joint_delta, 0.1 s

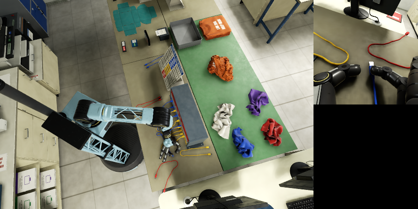R joints 69 78 7 106 62 -62 79, 157 -625 18, -52 -62 -59, -83 54 15, 21, tips 0 -23 158, 30 119 162, 0 21 160, -30 125 157. Torso joints 739. Camera -26 -639 1659, 30 22 -93, 48 -88 -5

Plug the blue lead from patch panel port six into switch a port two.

R503478501528491508501499t500500500i500506494m500500500r500501499
